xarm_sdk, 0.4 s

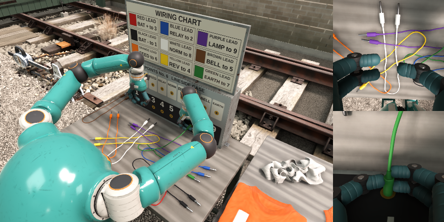R 627 -96 895, 10 0 -100, -9 100 -1, 5, tips 0 -12 128, 12 9 130, -12 11 130. L 503 120 1033, 0 0 -100, 0 -100 0, 21, tips 0 20 129, 12 -19 131, -12 -19 131. Base. Camera -141 -547 1705, 62 48 -62, 62 -79 1
right.set_servo_cartesian([627.5, -95.6, 895.1, -179.4, 5.6, -174.7])
right.set_gripper_position(33)
right.move_thumb(0.0, -12.0, 127.8)
right.move_index(11.5, 9.3, 130.0)
right.move_middle(-11.5, 10.9, 130.4)
left.set_servo_cartesian([502.6, 119.6, 1032.8, 179.9, -0.3, 0.0])
left.set_gripper_position(142)
left.move_thumb(0.0, 19.7, 129.4)
left.move_index(11.5, -18.5, 130.9)
left.move_middle(-11.5, -18.5, 130.9)
base.move(0.0, 0.0, 0.0)

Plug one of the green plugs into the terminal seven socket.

right.set_servo_cartesian([625.8, -96.0, 898.2, -179.5, 6.0, -175.0])
right.set_gripper_position(0)
right.move_thumb(0.0, 9.4, 110.9)
right.move_index(11.5, -10.0, 117.0)
right.move_middle(-11.5, -9.3, 116.6)
left.set_servo_cartesian([504.6, 120.0, 1031.7, 179.9, -0.1, 0.0])
left.set_gripper_position(145)
left.move_thumb(0.0, 19.9, 129.5)
left.move_index(11.5, -18.8, 131.1)
left.move_middle(-11.5, -18.8, 131.1)
base.move(0.4, 0.0, 0.0)
